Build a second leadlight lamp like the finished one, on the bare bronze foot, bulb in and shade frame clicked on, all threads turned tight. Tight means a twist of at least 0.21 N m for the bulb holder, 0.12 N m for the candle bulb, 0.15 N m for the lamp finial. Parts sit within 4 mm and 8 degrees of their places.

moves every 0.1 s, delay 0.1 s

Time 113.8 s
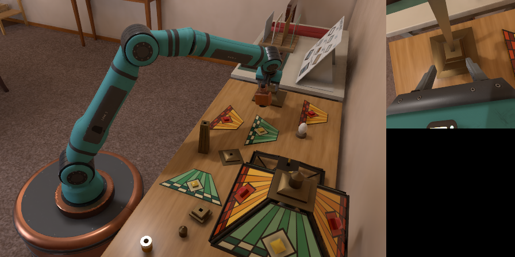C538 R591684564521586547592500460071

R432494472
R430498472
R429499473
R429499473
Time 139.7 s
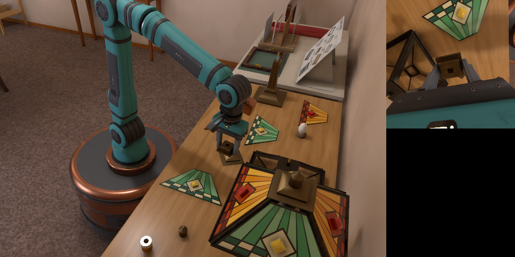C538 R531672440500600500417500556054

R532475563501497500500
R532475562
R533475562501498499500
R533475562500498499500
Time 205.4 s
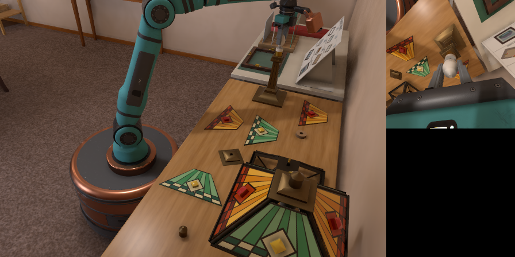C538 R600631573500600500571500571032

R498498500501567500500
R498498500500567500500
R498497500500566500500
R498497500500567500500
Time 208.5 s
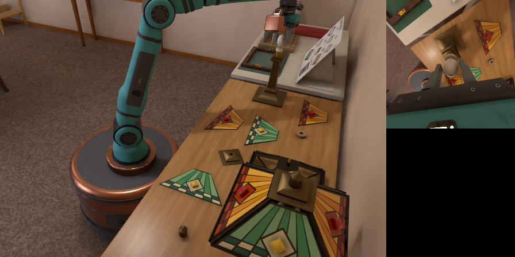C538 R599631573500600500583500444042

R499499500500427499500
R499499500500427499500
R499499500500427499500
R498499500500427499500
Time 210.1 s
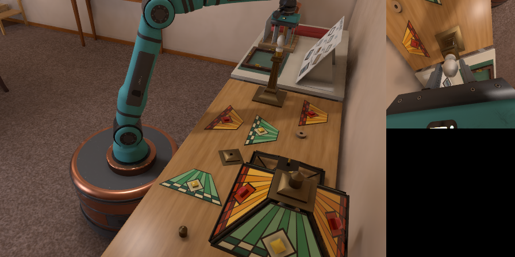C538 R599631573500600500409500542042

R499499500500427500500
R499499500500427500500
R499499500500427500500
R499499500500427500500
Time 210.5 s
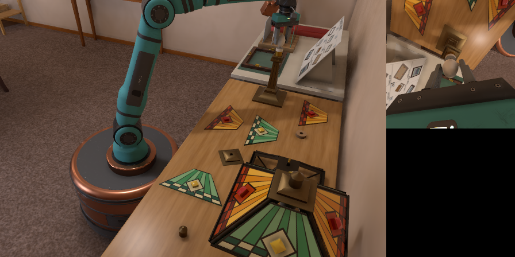C538 R599631573500600500404500471042

R498499500500427500500
R498499500499427500500
R498499500499431500500
R499498500499450500500
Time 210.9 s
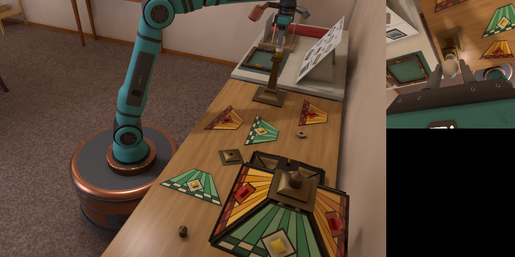C538 R599632573500600501466501406042

hold
hold
R498499500500498500486
hold
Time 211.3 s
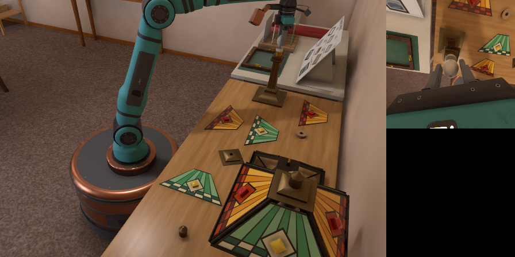C538 R599632573500600500499500400042

hold
hold
R498498500500504500500
R498499500500522500495
R498499500500543500500
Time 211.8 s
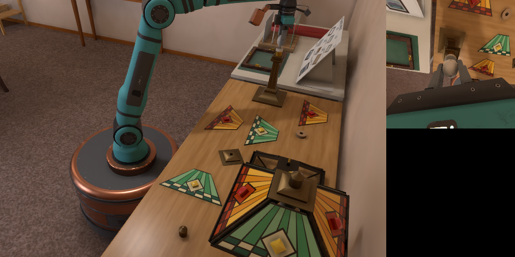C538 R599632573500600500499500400032

R498499500500559500500
R498499500500566500500
R498499500500568500500
R498499500500569500500
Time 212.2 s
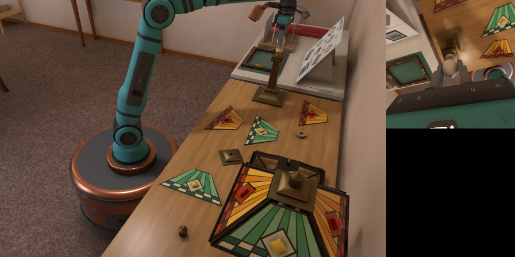C538 R599632573500600500455500411032

R498499500500569500500
R498499500501569500500
R498499500501569500500
R498499500501569500500
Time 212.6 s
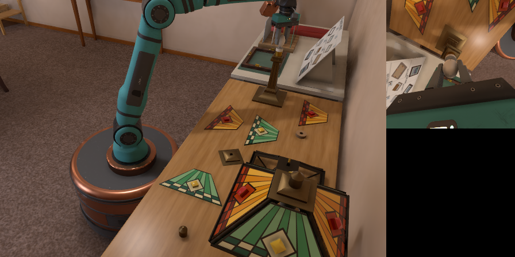C538 R599632573500600500403500477032

R498499500500569500500
R498499500500570500500
R498499500500570500500
R498499500501570500500
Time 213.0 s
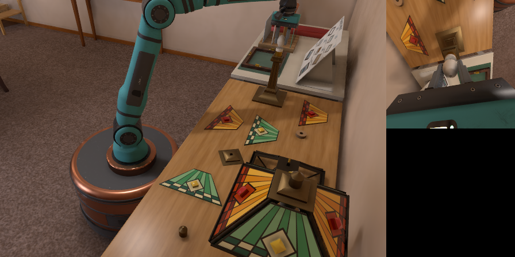C538 R600632573500600500414500552032

R498499500501569500500
R498499500501569500500
R498499500500569500500
R498499500501569500500
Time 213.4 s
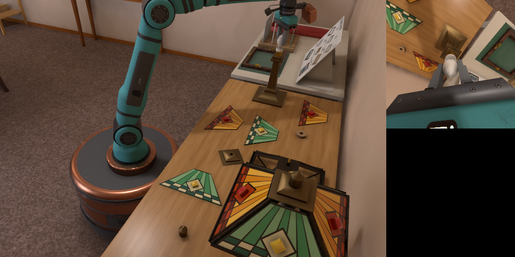C538 R600632573500600500476500597032

R498499500501569500500
R498499500501569500500
R498499500501569500500
R498499500501569500500
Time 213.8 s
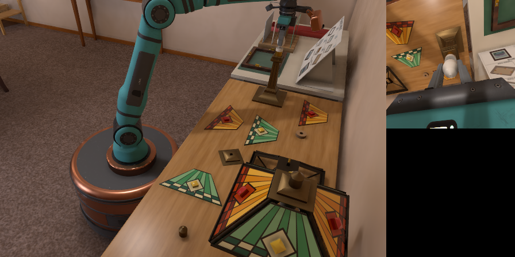C538 R600632573500600500542500591032

R498499500500569500500
R498499500500569500500
R498499500500569500500
R498499500500569500500
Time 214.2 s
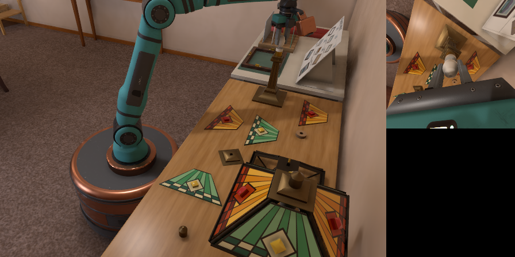C538 R599632573500600500597500525032

R498499500500569500500
R498499500500569500500
R498499500500569500500
R498499500500565500500
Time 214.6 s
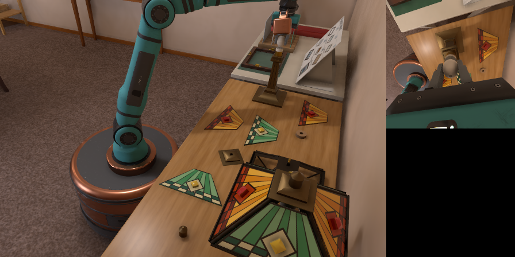C538 R599632573500600500587500450032

R498499500500547500500
R498499500500526500500
hold
hold
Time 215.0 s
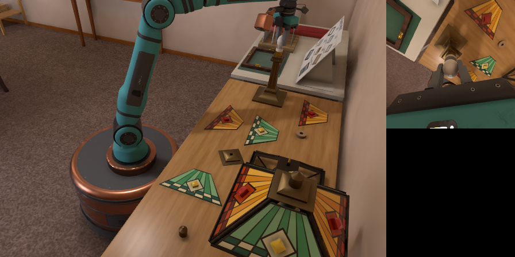C538 R599632573500600500544500410032

hold
hold
R499499500500496500510
R499499500500490500509
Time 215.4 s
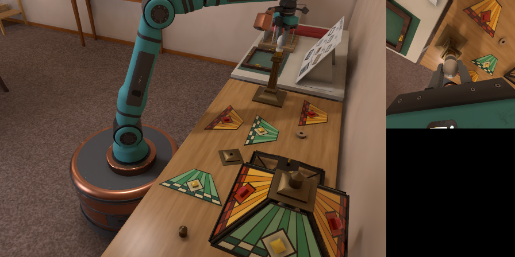C538 R599632573500600500542500409032

R499499500500471500500
R499498500500451500500
R498498500500435500500
R498498500500429500500
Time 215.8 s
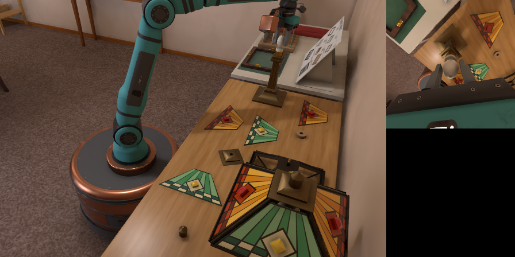C538 R599632573500600500570501429041

R498499500500427499500
R499499500500427499500
R499498500500427499500
R499498500500427499500
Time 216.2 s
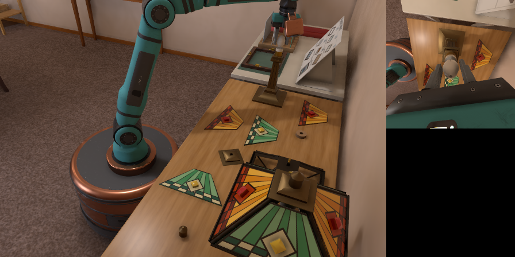C538 R599632573499600501600501503041

R498498500500427499500
R498498500500427499500
R498498500500427499500
R499499500500427499500
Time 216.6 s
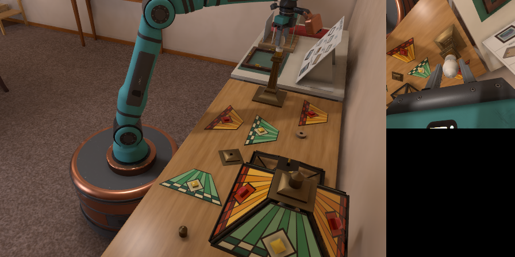C538 R599632573500600500565500576041

R499499500500427499500
R499499500500428500500
R498498500500428500500
R498498500500427500500
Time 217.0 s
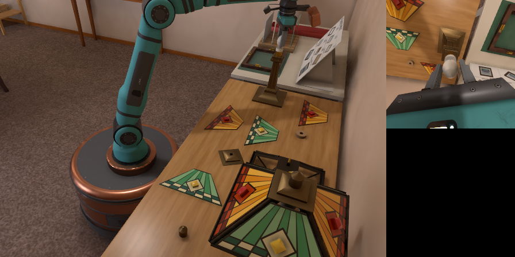C538 R599632573500600500489500599041

R498498500500427500500
R498498500501427500500
R499499500501427500500
R499499499501427500500
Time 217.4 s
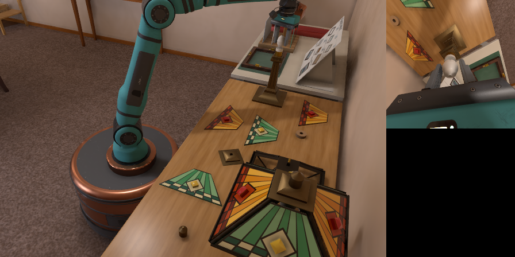C538 R599632573500600500419500559041

R499499499500427500500
R499498500500427500500
R499498500500427500500
R499498500500427500500
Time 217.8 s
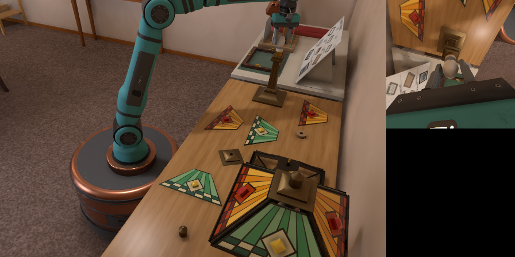C538 R599632573500600500402500481041

R498499500500428500500
R498499500500428500500
R498499500500427500500
R499498500500431500500
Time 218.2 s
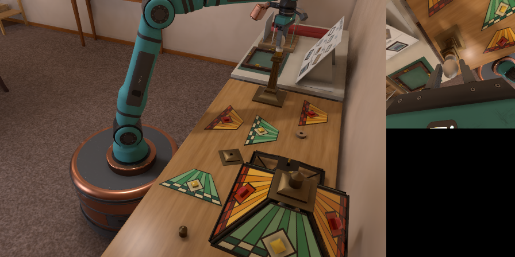C538 R599632573500600501447500415041

R499498500500450500500
R499498500499472500500
hold
R498498500500498500486
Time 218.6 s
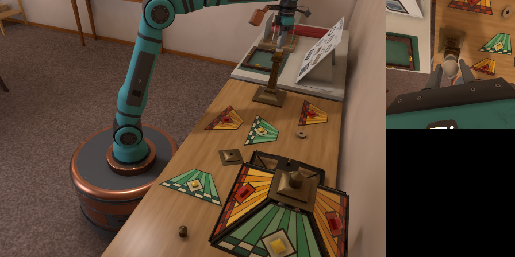C538 R600632573500600500499500400041

hold
hold
hold
R498499500500504500500
R498499500500522500500
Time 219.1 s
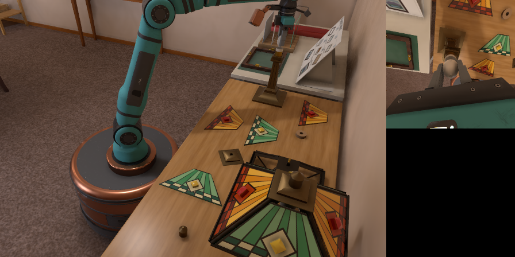C538 R599632573500600500499500400032

R498499500500542500500
R498499500500559500500
R498499500500566500500
R498499500500569500500
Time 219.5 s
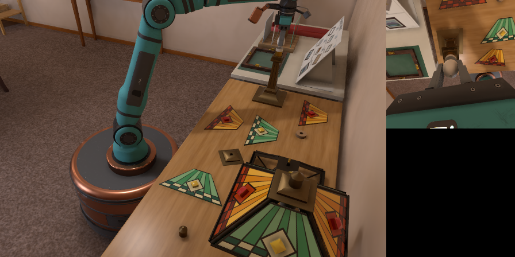C538 R600632573500600500473500404032

R498499500500569500500
R498499500500570500500
R498499500500570500500
R498499500500570500500
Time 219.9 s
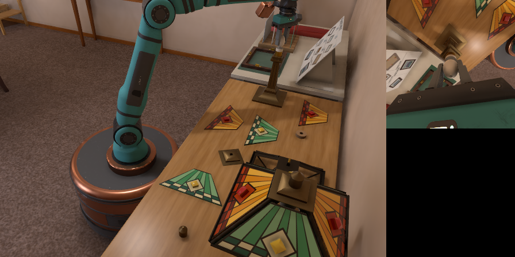C538 R600632573500600500409500458032

R498499500500569500500
R498499500500569500500
R498499500500569500500
R498499500500570500500
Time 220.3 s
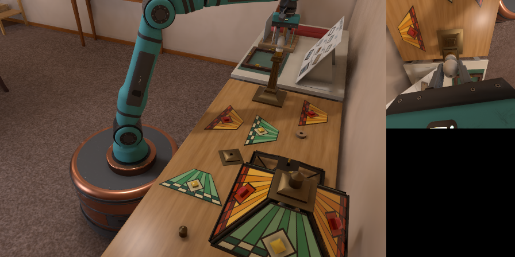C538 R600633573499600500406499534032

R498499500500570500500
R498499500500570500500
R498499500500569500500
R498499500500569500500
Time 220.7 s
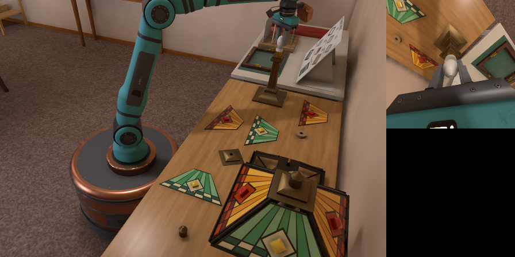C538 R600633573500600501457499591032

R498499501500569500500
R498499501500569500500
R498499501500569500500
R499499500500568500500
